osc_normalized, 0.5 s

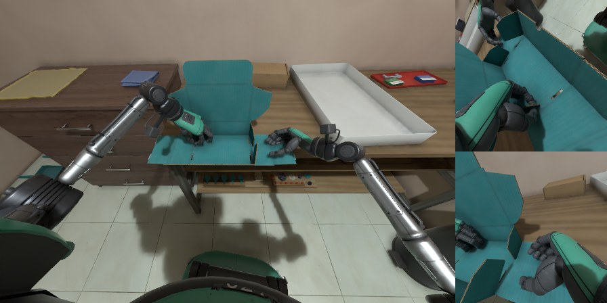R 513 -72 853, -10 79 -60, 99 15 3, 45, tips 14 17 124, 21 77 125, 4 77 125, -13 78 122, -24 82 108. L 506 220 847, 18 26 -95, -14 96 24, 21, tips 18 -48 120, 22 -63 123, 4 -105 122, -13 -107 121, -25 -85 109. Base. Head 9 43. Camera 140 13 1267, 62 12 -78, 16 -99 -2

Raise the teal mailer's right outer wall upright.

[-0.015, -0.001, 0.097, 0.000, 0.000, 0.000, -0.36, 0.007, -0.081, 0.004, 0.000, 0.081, 0.000, 0.000, 0.084, 0.000, 0.002, 0.087, 0.004, 0.028, 0.070, -0.018, -0.005, -0.004, 0.010, 0.031, 0.005, 0.007, 0.86, 0.000, 0.000, 0.000, 0.000, 0.000, 0.000, 0.000, 0.000, 0.000, 0.000, 0.000, 0.000, 0.000, 0.000, 0.000, 0.000, 0.000, 0.000, 0.000, 0.000]
